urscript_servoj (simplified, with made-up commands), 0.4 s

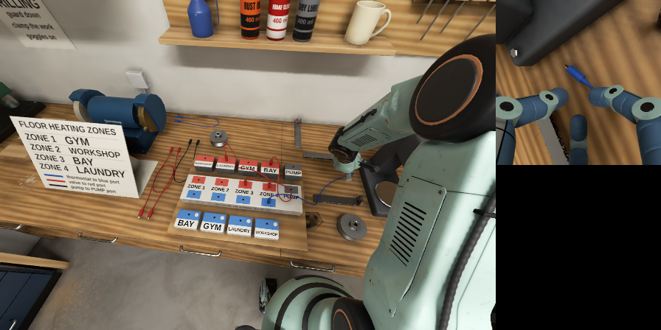R joints 3 30 117 -69 28 -60, 493 -140 69, 25 -46 -85, -41 75 -52, 24, tips 0 -20 146, 17 10 147, -17 10 147. Torso joints 313. Base. Camera 40 219 675, 57 7 -82, 13 -99 0
servoj([0.0559, 0.5192, 2.0365, -1.1995, 0.4955, -1.0463])
rq_move(212)
set_thumb([0.000, -0.020, 0.146])
set_index([0.017, 0.010, 0.147])
set_middle([-0.017, 0.010, 0.147])
set_torso([0.313])
set_base([0.000, 0.000, 0.0000])

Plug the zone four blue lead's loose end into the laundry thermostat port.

servoj([0.1077, 0.6208, 1.9925, -1.3345, 0.4524, -0.9426])
set_thumb([0.000, -0.021, 0.146])
